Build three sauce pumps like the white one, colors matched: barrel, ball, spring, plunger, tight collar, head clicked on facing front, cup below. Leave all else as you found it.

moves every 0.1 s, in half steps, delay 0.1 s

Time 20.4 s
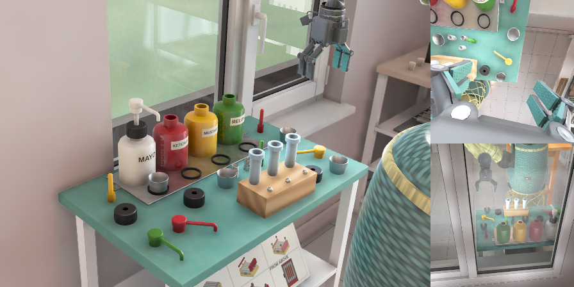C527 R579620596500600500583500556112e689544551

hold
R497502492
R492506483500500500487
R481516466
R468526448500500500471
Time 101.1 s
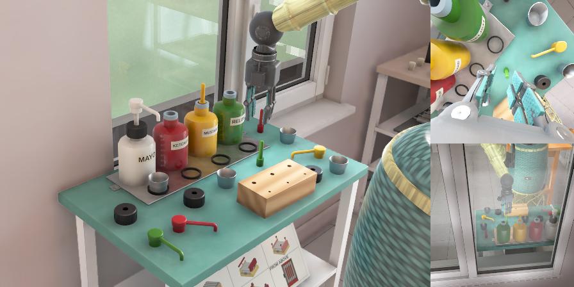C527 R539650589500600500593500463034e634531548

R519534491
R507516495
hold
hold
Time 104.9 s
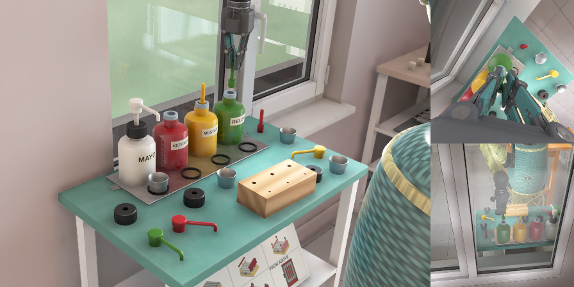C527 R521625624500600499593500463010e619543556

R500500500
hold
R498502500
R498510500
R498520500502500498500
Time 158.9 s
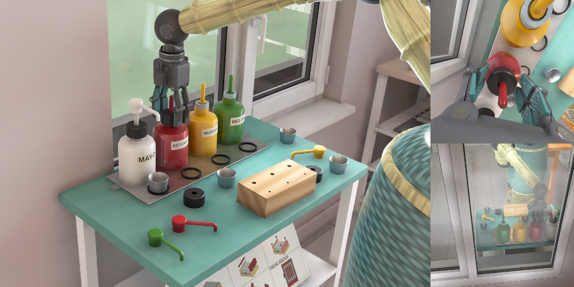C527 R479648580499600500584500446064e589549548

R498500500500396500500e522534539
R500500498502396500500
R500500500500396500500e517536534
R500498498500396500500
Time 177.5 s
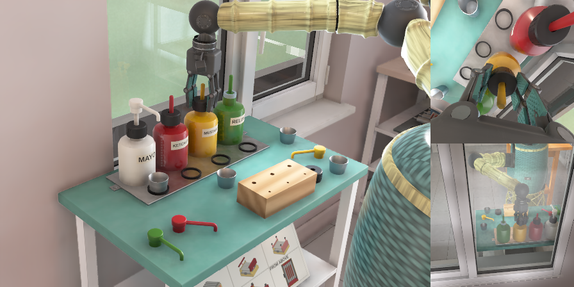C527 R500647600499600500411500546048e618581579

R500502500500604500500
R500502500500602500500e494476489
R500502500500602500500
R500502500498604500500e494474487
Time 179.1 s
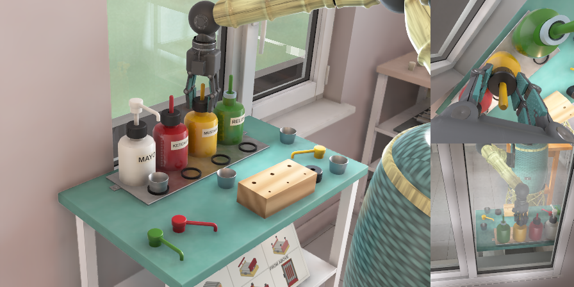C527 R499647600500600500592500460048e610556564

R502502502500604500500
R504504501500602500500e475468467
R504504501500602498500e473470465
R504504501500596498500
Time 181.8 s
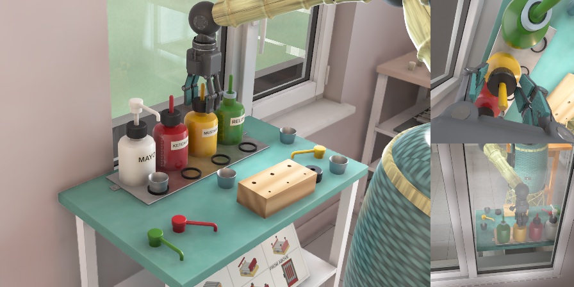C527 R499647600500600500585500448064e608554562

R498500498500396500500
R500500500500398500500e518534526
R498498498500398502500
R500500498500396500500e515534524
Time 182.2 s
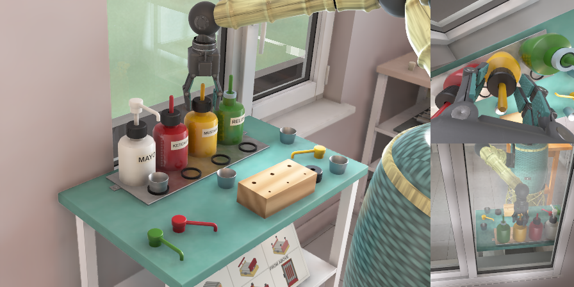C527 R499647601500600500598500522064e612561567

R498500498502396500500
R500502500500398500500e511534521
R500500498500398500500
R500500500500396500500e509532519
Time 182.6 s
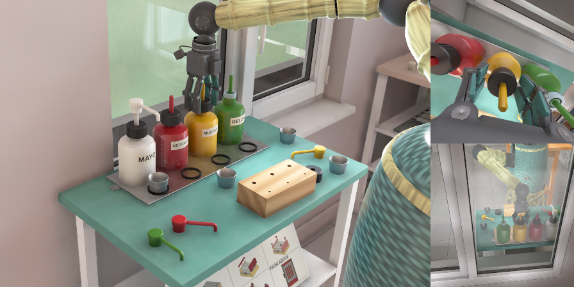C527 R499647600500600500555500583064e615568572

R498498498502396500500
R500500500500398500500e508530515
R498500498500398500500
R498500500500396500500e506530513
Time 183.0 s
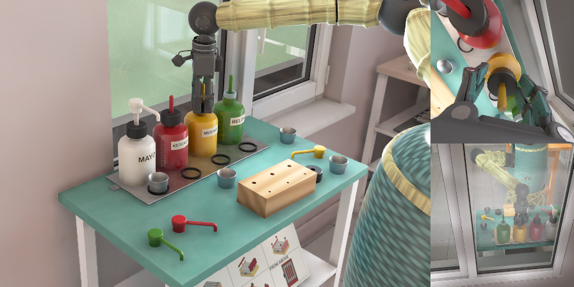C527 R499647600500600500482500598064e617574576

R498498498502396500500
R500500498502398500500e506524511
R500500498500398500500
R500500500500404500478e506526511
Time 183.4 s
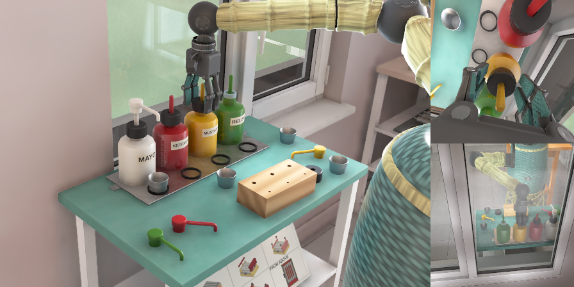C527 R499647600500600500419500558064e617579578

R500500500500440500500
R500500500500488500500
R498500498500542500500
R498500498500584502500e499480492
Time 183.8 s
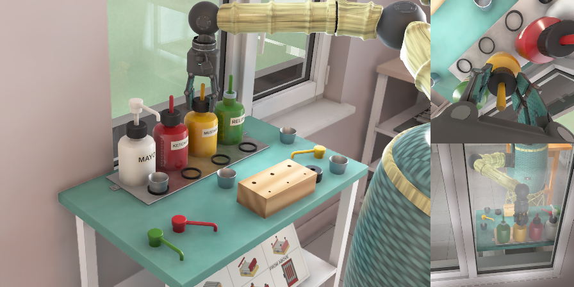C527 R500647600500600500402500518049e618582579

R498500498500602500492
R498500500500604500500e497478490
R498500500500604502500
R498500500500604500500e496476488
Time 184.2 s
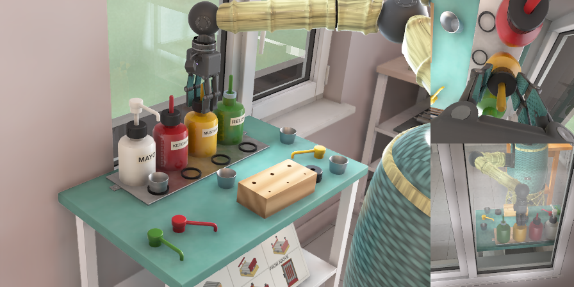C527 R500647600500600500435500576049e617578577

R498500500500604500500
R498500498500604502500e496474486
R498500498500604500500
R498500498498604500500e492474485
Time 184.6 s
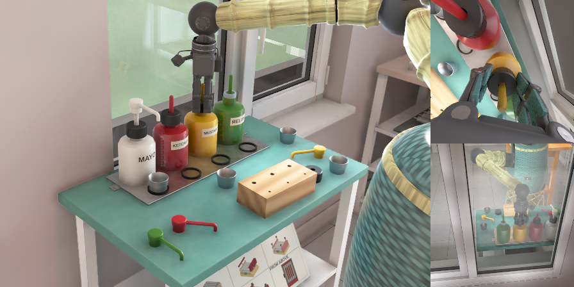C527 R499647600500600500505500600049e616572575

R498500498500604502500
R500500500500604502500e492472483
R500502500498604500500
R500502500498604500500e489470479
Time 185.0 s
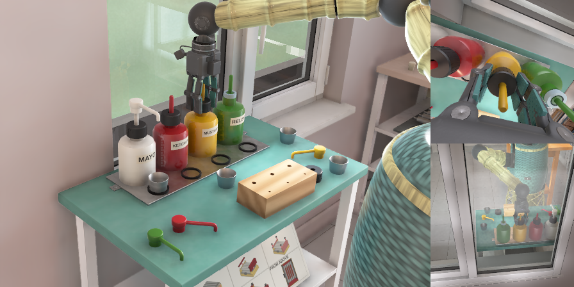C527 R499647600500600500574500568049e614566571

R498502498500604502500e489470479
R500502498500604502500
R500502498500604502500e486468476
R500502500500602502500
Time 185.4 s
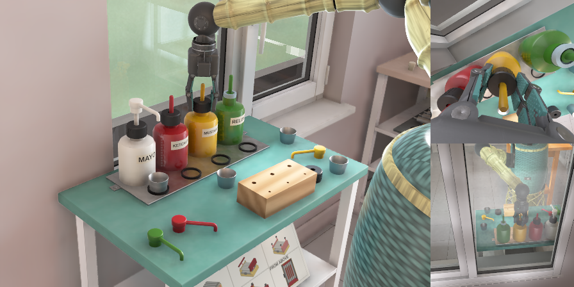C527 R499647600500600500600500497049e611559566

R500502500500602502500e482468472
R500502500500604500500
R500502500500604500500e477468469
R500502500500604500500
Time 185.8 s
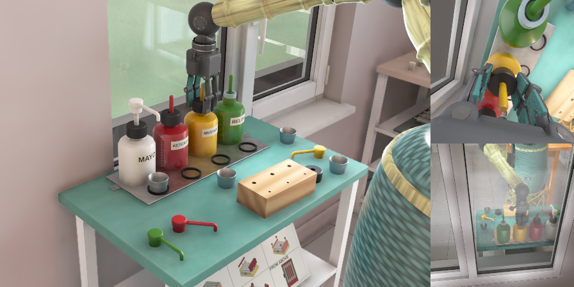C527 R499647600500600500570500429049e606552559

R500502500500604500500e475470465
R500502500500596500516
R500502500500558500500
R500502500500510500500
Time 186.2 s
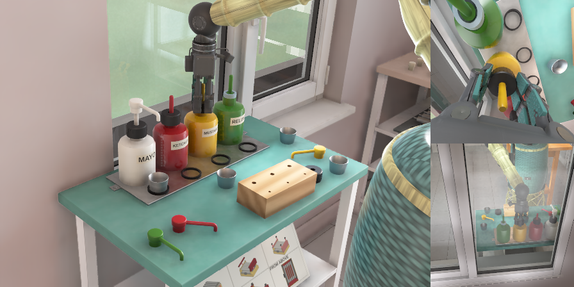C527 R499648600499600500503500400050e601546552

R500498500500458500500e515512518
R500498500500418500500
R500500500502400500500e530532538
R500500498502396500500
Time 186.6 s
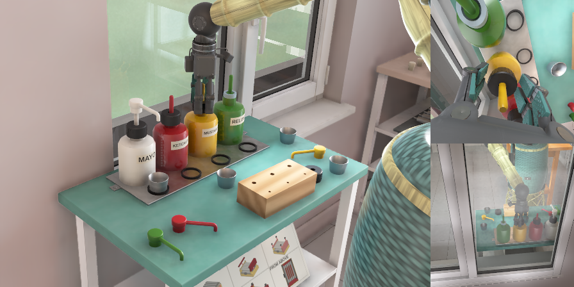C527 R499648600500600499525500403065e603547554

R500500498500396500500e527534537
R498498500500396500500
R498500500500396500500e523536533
R500500500500398500500
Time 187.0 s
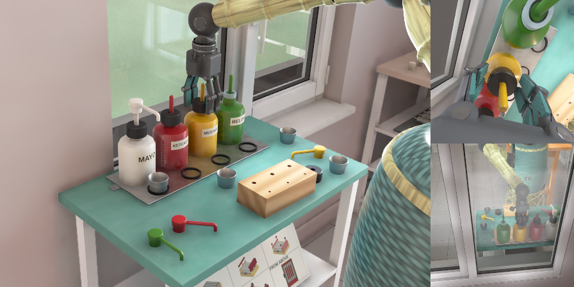C527 R499648600500600500585500448065e608554562

R500500500500398500500e520536527
R500498498500396500500
R500500498500396500500e515534524
R500500500500398500500
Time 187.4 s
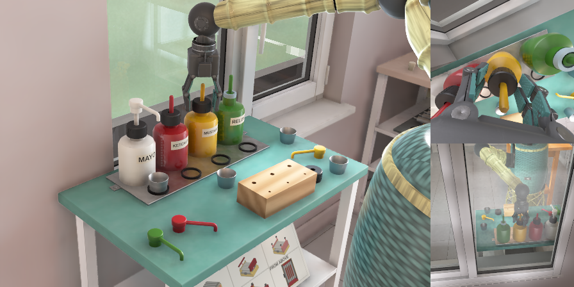C527 R499648600500600500598500522065e612562568

R498502500500398500500e511534523
R498500500500398500500
R500500498500396500500e511530519
R500498498502396500500
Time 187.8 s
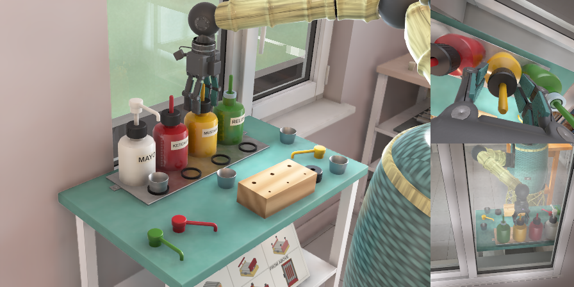C527 R499648600500600500555501583065e615568573

R500500500502398500500e508532517
R500500500500398500500
R500500500500396500500e508530515
R500498498500396500500
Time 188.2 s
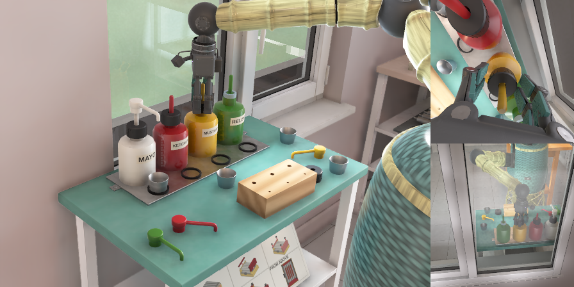C527 R499648600500600500482500598065e617575576

R500500498500398500500e504526512
R498500500500398500500
R500500500502396500500e503524510
R500500498502404500478
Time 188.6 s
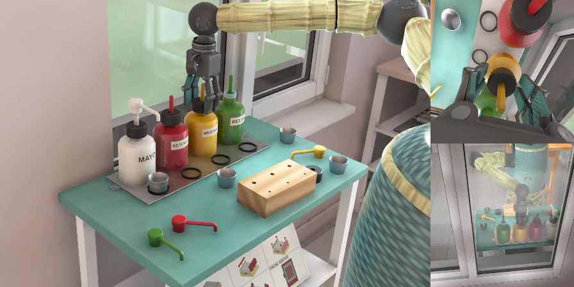C527 R499648600500600499419500558065e618580578

R500500498500442500500
hold
hold
hold
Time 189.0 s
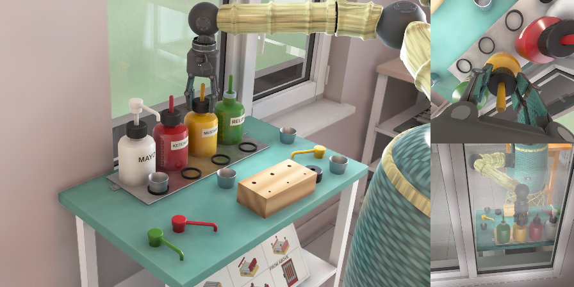C527 R500648600500600500401500517048e618583579

R498500500500544502493e502496500
R498500500500586502504
R498500500500604500500e497478490
R498500500500604500500
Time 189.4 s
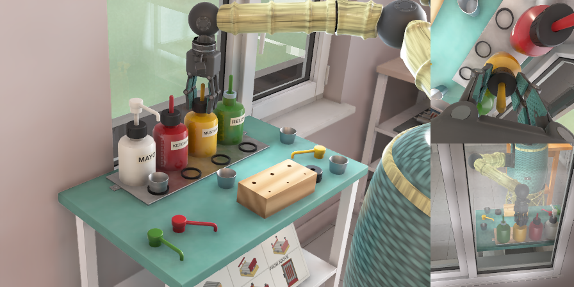C527 R500648600500600500411500545048e618581579

R498500498500604502500e497476490
R498500498500606500500
R498500500500606500500e496476488
R498500500500604502500
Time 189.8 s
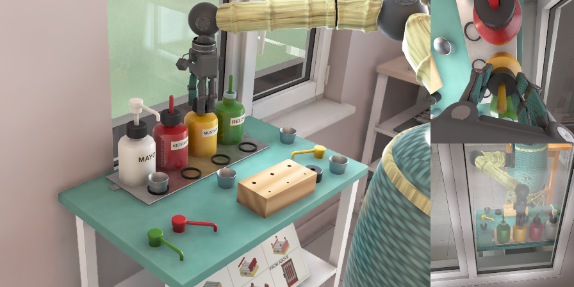C527 R499648600500600500468500595048e617575576

R498500500500604502500e492472485
R500500498500604500500
R498502498500604500500e492472483
R500502498500604500500
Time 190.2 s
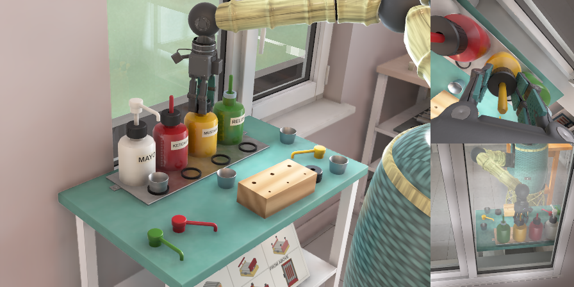C527 R499648600500600500543500590048e615570573

R500502498498604500500e489472481
R500502498498604500500
R500502498500602500500e489472479
R500502498500602500500
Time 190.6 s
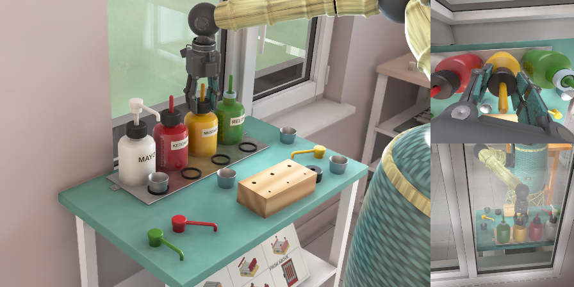C527 R499648600500600500594500535048e613563569

R500502498500604502500e487470478
R500502498500604502500
R500502500498604502500e482468472
R500502500500604500500e480468471
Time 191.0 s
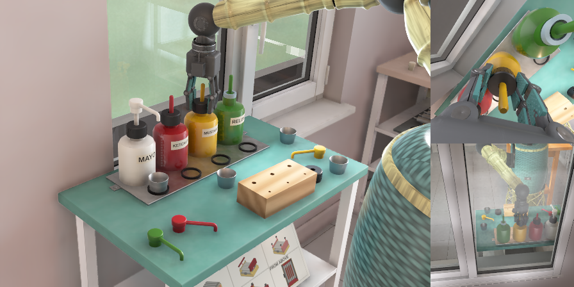C527 R499648600500600500592500460048e609556564

R500502500500604500500
R500502500500602500500e475468467
R500502500500602500500
R500502500500596500516
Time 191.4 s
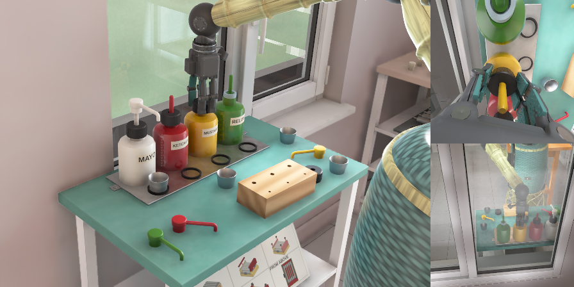C527 R499648600499600500538500408048e604550557

R500502500500560498500
R500500500500512498500
R502500502500458500500
R500500500500418502500
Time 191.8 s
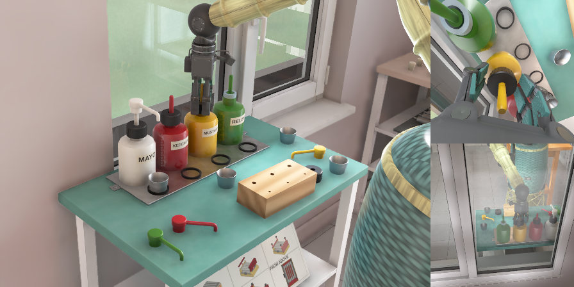C527 R499648600500600500496500400064e600545551

R500500500500400500500e529530536
R498498500502396500500
R500498500500396500500e527534537
R500500498500396500500
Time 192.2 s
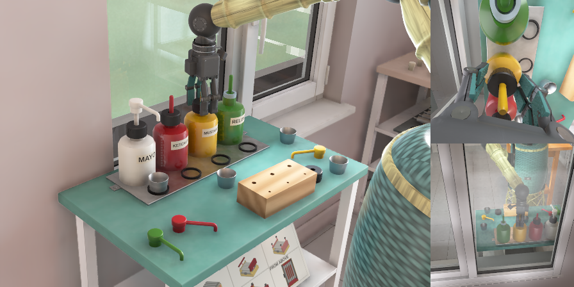C527 R499648600500600500559500420064e605550558

R500500500500396500500e523534533
R498500498500398500500
R498500498500398500500e520536529
R500500498500396500500
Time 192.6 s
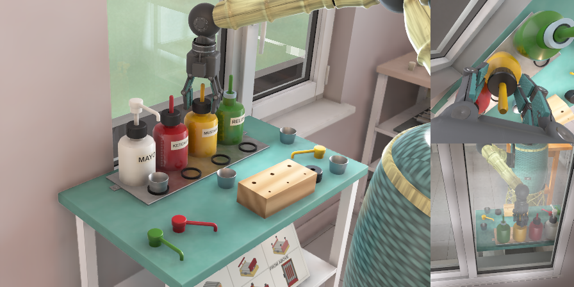C527 R499648600500600500599500484064e610557565

R500500500500396500500e518534526
R500498500500398500500
R498500498500398500500e513532520
R498500498500396500500
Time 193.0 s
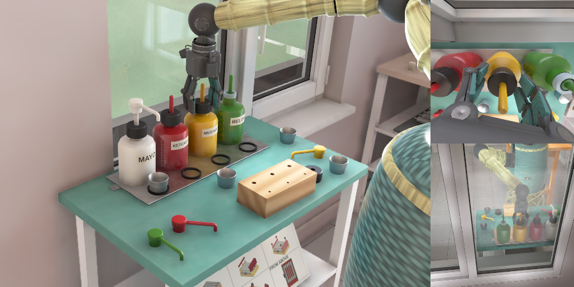C527 R499648600500600500582500557064e613565570

R500500500500396500500e513532518
R500498500502398502500
R500500498500398502500e510530517
R500500498500396500500e508532517
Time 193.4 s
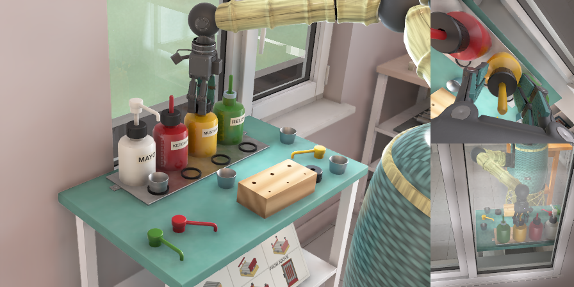C527 R499648600499600500520500598064e616571574

R500500500502396500500
R498500500502398500500e506528513
R500498498500398500500
R500502500500396500500e504526512
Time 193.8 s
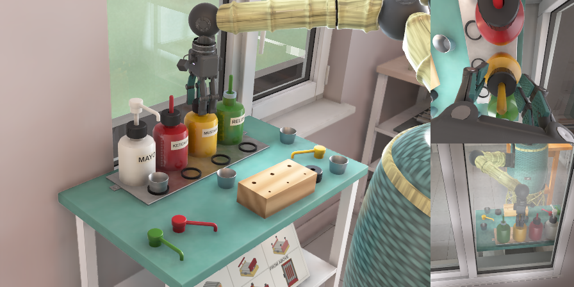C527 R499648600499600500446500584064e617577577

R500500500502396500500
R500500498502404500479e501524510
R498500498500442500500
R500500500500488500500
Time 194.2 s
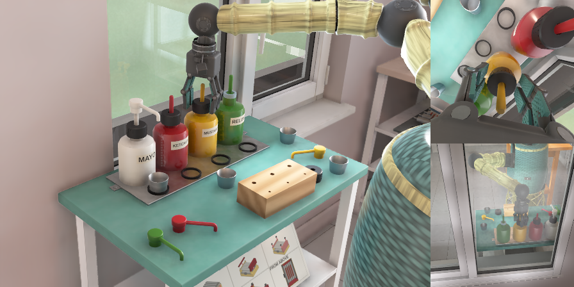C527 R499648600499600500403499525062e618582579

R498500500500542500500
R498500500500584500500e497482492
R498500500500602500493
R498500500500604500504e492476489
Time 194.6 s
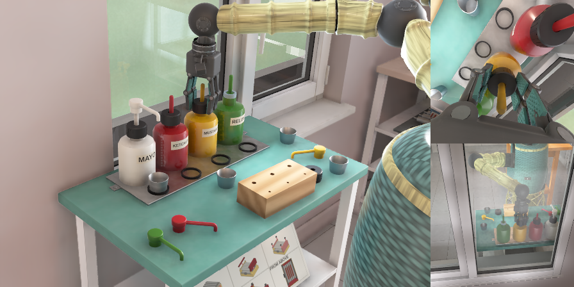C527 R500648600500600500411500546048e618581579

R498500500500604500500
R498500500500604500500e496476488
R500500500500604500500
R500500500498604500500e494474487
